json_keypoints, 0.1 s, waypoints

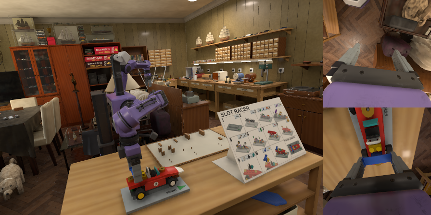R -60 -760 110, 2 0 -100, -1 -100 0, 75. L 418 404 288, 0 0 -100, 0 100 0, 94. Base. Camera -164 -1340 492, 36 90 -24, 91 -39 -9
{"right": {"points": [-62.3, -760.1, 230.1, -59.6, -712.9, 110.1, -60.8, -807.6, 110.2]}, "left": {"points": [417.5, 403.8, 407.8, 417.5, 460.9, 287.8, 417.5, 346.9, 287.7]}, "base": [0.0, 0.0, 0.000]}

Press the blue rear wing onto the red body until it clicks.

{"right": {"points": [-63.0, -760.4, 234.4, -59.1, -718.1, 114.6, -60.2, -801.7, 114.2]}, "left": {"points": [417.5, 403.9, 407.9, 417.5, 461.0, 287.9, 417.5, 347.0, 287.8]}, "base": [0.7, 0.0, 0.001]}
